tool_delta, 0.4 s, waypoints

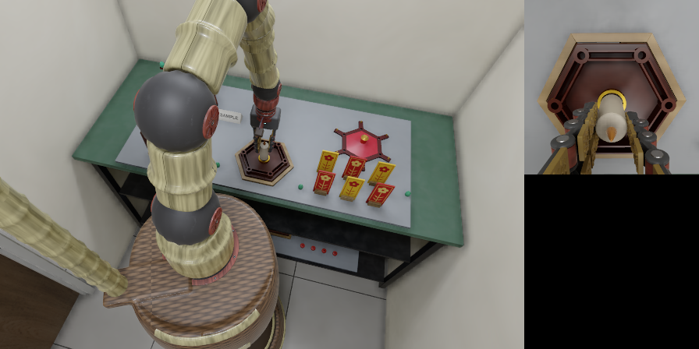R 24 927 709, 0 100 -1, 98 0 -20, 30. Base. Camera 1039, 1 84 54, 100 -2 0

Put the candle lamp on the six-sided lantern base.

R499500511500500500470 B500500500
